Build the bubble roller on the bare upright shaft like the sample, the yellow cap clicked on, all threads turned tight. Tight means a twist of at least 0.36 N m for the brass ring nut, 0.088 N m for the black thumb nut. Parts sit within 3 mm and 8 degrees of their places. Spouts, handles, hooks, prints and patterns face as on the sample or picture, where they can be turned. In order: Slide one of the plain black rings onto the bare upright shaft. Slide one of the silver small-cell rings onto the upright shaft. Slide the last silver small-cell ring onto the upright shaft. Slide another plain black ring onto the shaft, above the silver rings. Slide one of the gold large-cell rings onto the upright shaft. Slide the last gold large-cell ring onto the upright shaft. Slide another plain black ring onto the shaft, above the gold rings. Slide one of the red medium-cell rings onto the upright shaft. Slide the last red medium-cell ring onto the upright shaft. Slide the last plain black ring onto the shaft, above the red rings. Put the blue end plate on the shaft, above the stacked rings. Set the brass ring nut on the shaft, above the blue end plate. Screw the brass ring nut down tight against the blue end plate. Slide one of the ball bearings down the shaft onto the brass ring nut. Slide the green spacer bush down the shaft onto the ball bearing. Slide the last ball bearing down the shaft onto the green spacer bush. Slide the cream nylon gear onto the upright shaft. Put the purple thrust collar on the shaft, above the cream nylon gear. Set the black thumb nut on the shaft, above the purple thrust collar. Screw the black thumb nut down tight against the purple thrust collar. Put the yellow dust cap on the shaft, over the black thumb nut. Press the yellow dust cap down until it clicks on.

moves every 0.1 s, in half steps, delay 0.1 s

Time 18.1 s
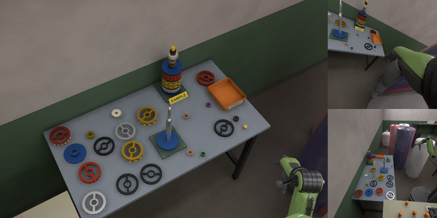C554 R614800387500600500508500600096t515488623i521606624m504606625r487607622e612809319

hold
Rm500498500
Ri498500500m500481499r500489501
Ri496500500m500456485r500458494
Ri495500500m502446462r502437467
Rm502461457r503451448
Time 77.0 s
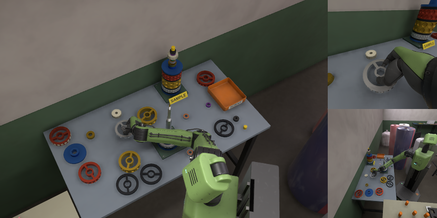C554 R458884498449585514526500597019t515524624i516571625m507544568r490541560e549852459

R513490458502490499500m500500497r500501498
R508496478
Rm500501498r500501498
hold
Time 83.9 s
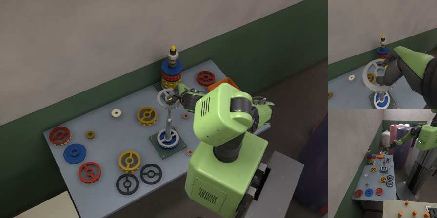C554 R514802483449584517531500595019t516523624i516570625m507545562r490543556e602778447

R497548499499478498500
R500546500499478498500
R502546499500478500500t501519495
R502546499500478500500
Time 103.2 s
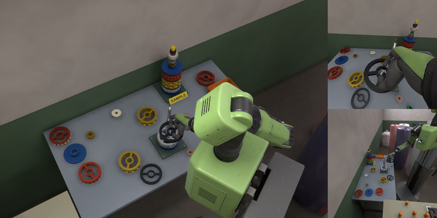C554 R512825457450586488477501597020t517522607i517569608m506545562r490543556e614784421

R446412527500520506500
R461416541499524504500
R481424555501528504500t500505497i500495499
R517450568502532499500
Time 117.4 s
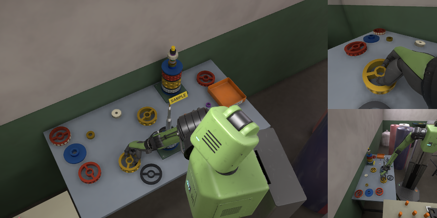C554 R464890454465585461426500567018t515524624i516570625m506543572r490541564e539791439

R496450501500492500500t502521494m500500497
R496426501500488500500t504521494m500500497r500500497
R488410489501490496500
R471406472501498491500m500500497r500501497
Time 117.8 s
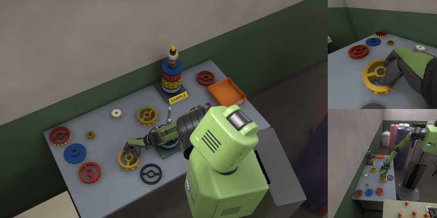C554 R464880455467585459422500563018t514524624i515570625m507544568r490541560e545785447

R458410455501504491500
R454414446504506492500m500500497r500501498
R455414441504508494500
R459414440505508496500m500501498r500501499
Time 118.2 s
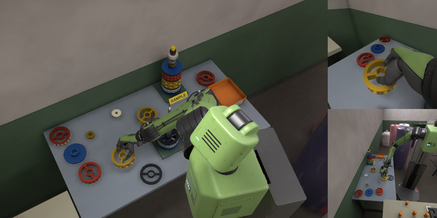C554 R457861447474588461423505564018t514524624i515570625m507544565r490542557e546773458

R463416441506510498500
R466414442506512500500
R470412443506512500500
R475412443508512499500
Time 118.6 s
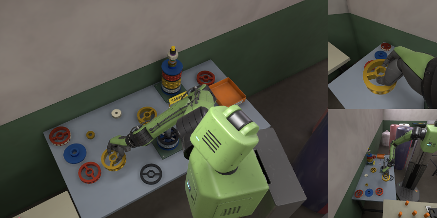C554 R448843434472590467429504570018t515524624i515570625m507545563r490543556e542772460

R475408445508514499500
R478406448506514500500
R482406451504512499500
R482406453504510499500
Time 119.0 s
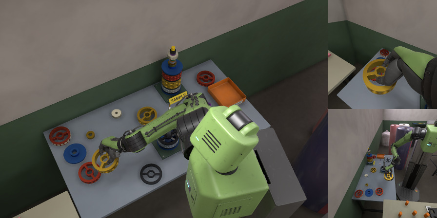C554 R442824423470592476436499577018t515524624i515570625m507545563r490543556e537779455

R483404457503510497500
R485402461503510495500
R487412467501508496500
R490428476499504496500
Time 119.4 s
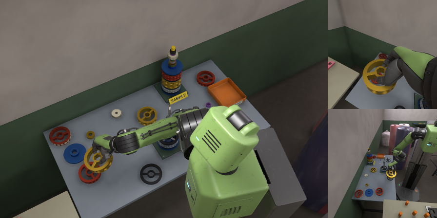C554 R438803414470593481443499582018t515524624i515570625m507545563r490543556e523790442

R496456487499502496500
R498480494
hold
R502498499t501521494m500501499
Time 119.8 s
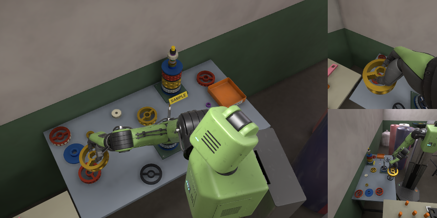C554 R437793411472594481445500583018t515524624i515570625m507545563r490543556e511793435

hold
B500500498
B500500491
B500500480
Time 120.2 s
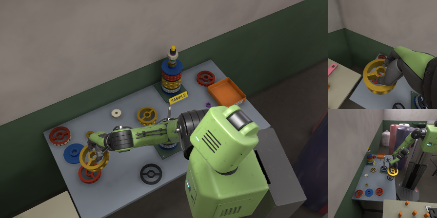C554 R437793411472594481445500583019t514524624i515570625m506545562r490543556e512793435

R503496501500500500500 B500500470
B500500461
B500500453
R502498499 B500500446
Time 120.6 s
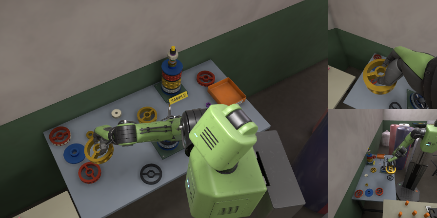C554 R442793420470594483452500588019t514524624i515570625m506546562r490543556e518793438

B500500439
R504496499 B500500433
B500500429
B500500425
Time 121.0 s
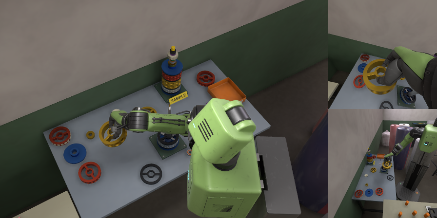C554 R456793439468594489469500595019t514524624i515570625m506546562r490543556e534793443

R502496499 B500500422
B500500420
B500500420
B500500421
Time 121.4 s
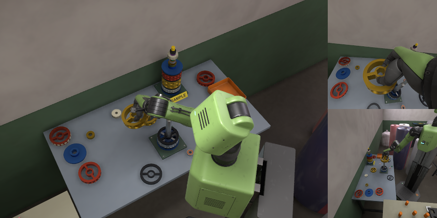C554 R478793460466594497492500600019t514524624i515570625m506546562r490543556e555793445

B500500423
B500500426
B500500430
Rt504521495 B500500435
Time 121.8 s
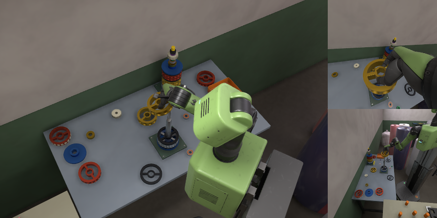C554 R505793474466594505516500599019t514524624i515570625m506546562r490543556e576793442

B500500443
B500500450
R499496498500500500500 B500500457
B500500466
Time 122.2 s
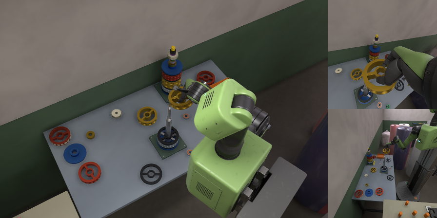C554 R527793481468594511533500594019t515524624i515570625m506546562r490543556e592793436

R497496499 B500500476
B500500485
hold
hold
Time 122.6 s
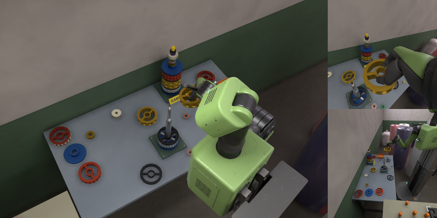C554 R537793483469594514541500591019t515524624i515570625m506546562r490543556e598793432

hold
R478500499500494506500 B500500500
R455502498499488511500
R438506498499484515500
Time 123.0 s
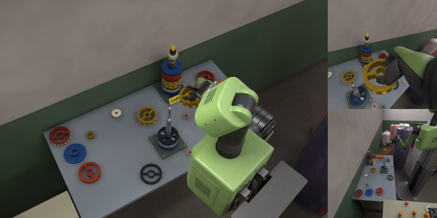C554 R536794483467593513540501592019t515524625i514570625m506546562r490543556e597794432

R427508497502482518500
R427510497504480518500
R433514495506478517500t502521494
R452522495509480514500
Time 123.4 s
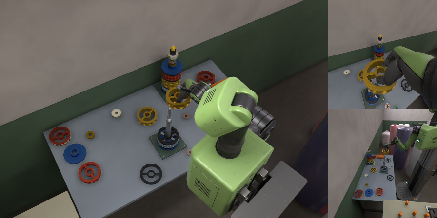C554 R521796483455589509527504596019t515524625i514570625m506546562r490543556e587799426

R473532494510484509500
R490544495506488504500
R499554496503492501500
R501556497501494502500
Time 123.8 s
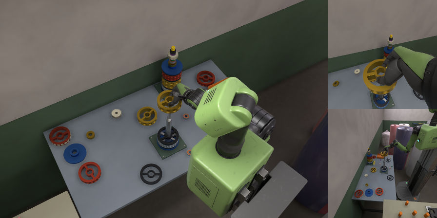C554 R513803482448585507514500599019t514524624i514570625m506546562r490543556e587802417

R500556500500496500500
R500556500500496500500
R501554497500494500500
R501552497
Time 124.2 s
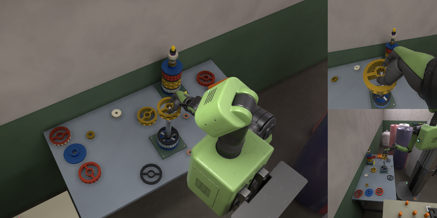C554 R513817482447585505510500599019t514524624i514570625m506546562r490543556e591802412

R501542497501496502500
R501522497
hold
hold
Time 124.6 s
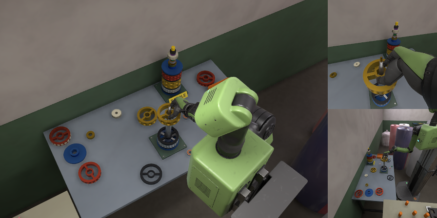C554 R513826482447585504508500600019t514524624i514570625m506546562r490543556e593802408

hold
hold
hold
hold
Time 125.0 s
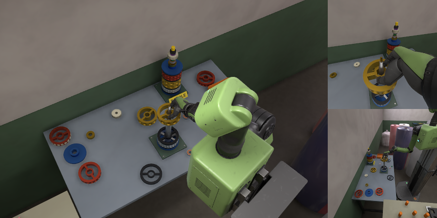C554 R513826482447585504508500600019t514524624i514570625m506546562r490543556e593802408

hold
R501504497
R501514497
R501518497
